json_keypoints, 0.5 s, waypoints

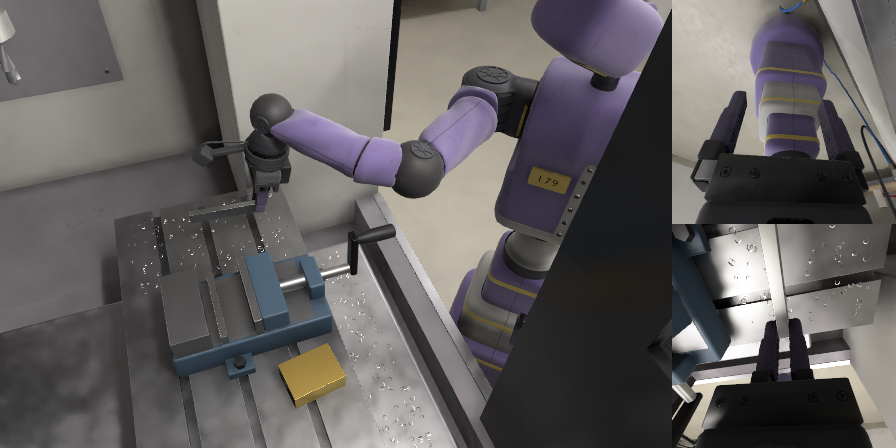R 328 -456 546, 11 -17 -98, -75 -67 3, 10. L 273 50 362, 0 0 -100, 0 -100 0, 68. Camera 861 -51 1210, -61 -29 -74, -44 90 0
{"right": {"points": [314.9, -434.9, 663.8, 339.3, -445.8, 545.8, 317.3, -465.5, 546.8]}, "left": {"points": [272.8, 50.0, 482.1, 272.6, 6.3, 362.0, 272.6, 94.3, 362.2]}}

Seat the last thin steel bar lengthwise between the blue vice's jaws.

{"right": {"points": [342.4, -435.9, 687.6, 367.6, -444.2, 570.2, 362.4, -463.4, 572.1]}, "left": {"points": [272.8, 49.9, 482.3, 272.5, 6.2, 362.2, 272.5, 94.2, 362.5]}}
